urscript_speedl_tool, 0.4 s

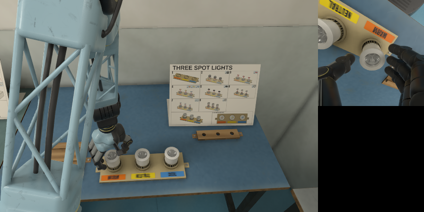R -168 784 477, -3 100 0, -87 -3 -49, 73, tips 0 -49 176, 30 47 178, 0 47 178, -30 47 178. Base. Camera 873, 2 72 69, 100 -2 0

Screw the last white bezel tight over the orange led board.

speedl(in_tool([-0.007, 0.003, 0.001, -0.01, 0.07, -2.02]), a=5)
rq_move(133)
set_thumb([0.000, 0.000, 0.000])
set_index([0.000, 0.000, 0.000])
set_middle([0.000, 0.000, 0.000])
set_ring([0.000, 0.000, 0.000])
set_base([0.000, 0.000, 0.000])
